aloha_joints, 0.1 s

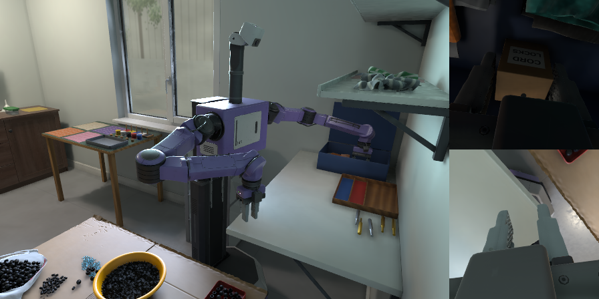R joints 43 77 125 139 -71 -108 112, 343 -254 91, 1 0 -100, -32 -95 0, 30. L joints 61 75 109 55 -57 -95 109, 464 643 45, 1 -9 -100, 98 21 -1, 61. Torso joints 748. Base. Camera 841 -969 651, -62 71 -33, 75 66 2
[1.060, 1.301, 1.907, 0.958, -0.992, -1.662, 1.899, 0.65, 0.747, 1.349, 2.177, 2.420, -1.232, -1.893, 1.947, 0.32, 0.748, 0.000, 0.000, 0.000]

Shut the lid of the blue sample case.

[1.062, 1.302, 1.907, 0.961, -0.992, -1.665, 1.904, 0.73, 0.747, 1.349, 2.177, 2.420, -1.232, -1.892, 1.947, 0.32, 0.748, 0.000, 0.000, 0.000]
